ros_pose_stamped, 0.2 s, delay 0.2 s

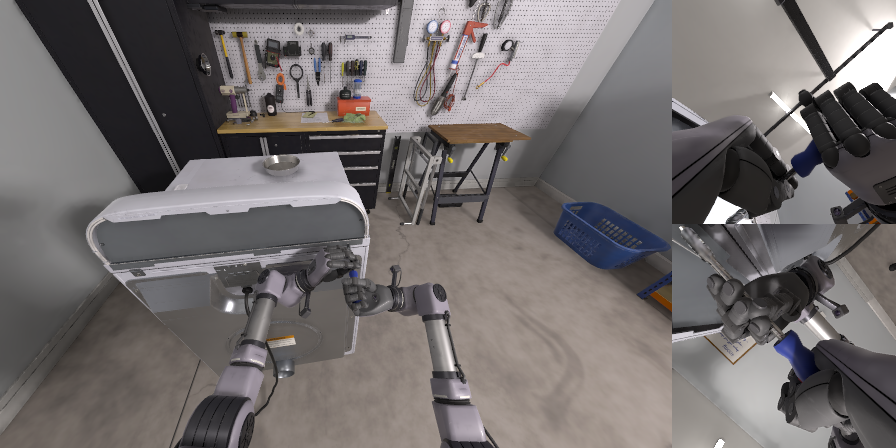R 547 -33 962, -21 40 89, -3 91 -41, 0, tips 21 64 108, 22 40 64, 5 38 64, -11 37 64, -27 38 56. L 638 -57 906, 18 -98 -3, -1 3 -100, 0, tips 13 -43 123, 20 -47 124, 5 -48 124, -11 -45 121, -30 -54 109. Base. Head 0 40. Camera 243 -1 1385, 76 0 -65, 0 -100 0
right_pose: {position: {x: 0.5473, y: -0.0333, z: 0.9620}, orientation: {x: -0.208, y: -0.098, z: 0.037, w: 0.973}}
right_gripper: {position: 0.0000}
right_thumb: {thumb_x: 0.0205, thumb_y: 0.0640, thumb_z: 0.1075}
right_index: {index_x: 0.0215, index_y: 0.0404, index_z: 0.0639}
right_middle: {middle_x: 0.0050, middle_y: 0.0378, middle_z: 0.0641}
right_ring: {ring_x: -0.0110, ring_y: 0.0367, ring_z: 0.0642}
right_little: {little_x: -0.0272, little_y: 0.0380, little_z: 0.0565}
left_pose: {position: {x: 0.6378, y: -0.0569, z: 0.9057}, orientation: {x: -0.065, y: 0.714, z: -0.695, w: 0.059}}
left_gripper: {position: 0.0000}
left_thumb: {thumb_x: 0.0127, thumb_y: -0.0429, thumb_z: 0.1231}
left_index: {index_x: 0.0204, index_y: -0.0468, index_z: 0.1244}
left_middle: {middle_x: 0.0050, middle_y: -0.0477, middle_z: 0.1239}
left_ring: {ring_x: -0.0106, ring_y: -0.0451, ring_z: 0.1210}
left_little: {little_x: -0.0295, little_y: -0.0539, little_z: 0.1086}
base: {forward: 0.0000, left: 0.0000, turn_left: 0.000}
head: {pan: 0.001, tilt: 0.698}

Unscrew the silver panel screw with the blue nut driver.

right_pose: {position: {x: 0.5492, y: 0.0024, z: 0.9243}, orientation: {x: -0.577, y: -0.156, z: 0.046, w: 0.800}}
right_gripper: {position: 0.0002}
right_thumb: {thumb_x: 0.0259, thumb_y: 0.0838, thumb_z: 0.0879}
right_index: {index_x: 0.0215, index_y: 0.0430, index_z: 0.0599}
right_middle: {middle_x: 0.0050, middle_y: 0.0446, middle_z: 0.0649}
right_ring: {ring_x: -0.0110, ring_y: 0.0369, ring_z: 0.0529}
right_little: {little_x: -0.0267, little_y: 0.0336, little_z: 0.0497}
left_pose: {position: {x: 0.6420, y: -0.0523, z: 0.9085}, orientation: {x: -0.064, y: 0.715, z: -0.693, w: 0.062}}
left_thumb: {thumb_x: 0.0221, thumb_y: -0.0827, thumb_z: 0.0983}
left_index: {index_x: 0.0184, index_y: -0.0198, index_z: 0.1079}
left_middle: {middle_x: 0.0050, middle_y: -0.0387, middle_z: 0.1187}
left_ring: {ring_x: -0.0106, ring_y: -0.0433, ring_z: 0.1201}
left_little: {little_x: -0.0303, little_y: -0.0527, little_z: 0.1084}
